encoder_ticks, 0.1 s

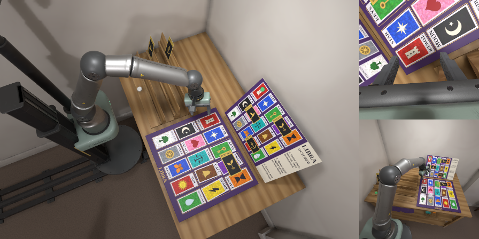R joints 19 24 -3 88 -13 56 -76, 561 -260 961, 11 -27 -96, -85 47 -23, 72. Torso joints 391. Camera 301 -595 1860, 16 35 -92, 91 -41 0
2269,2316,2010,3054,1901,2690,1180,72,391

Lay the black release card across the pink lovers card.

2240,2247,2018,3131,1938,2677,1270,72,391
